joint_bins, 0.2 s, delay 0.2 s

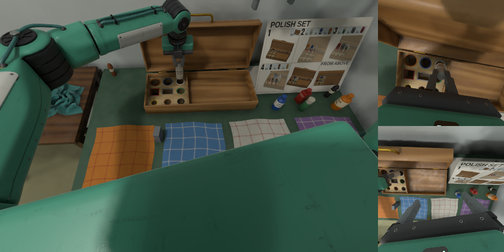R joints -35 131 34 93 123 -81 25, 585 -406 1154, 0 0 -100, 0 -100 0, 110. L joints 87 -2 -95 66 80 -79 57, 666 -122 924, 16 -3 -99, -20 -98 0, 20. Torso joints 636. Base. Head -15 62. Camera 118 -19 1408, 45 -12 -89, -26 -97 0

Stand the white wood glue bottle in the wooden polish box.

128 128 128 128 128 128 128 255 126 128 128 127 127 129 127 0 128 128 128 128 128 128
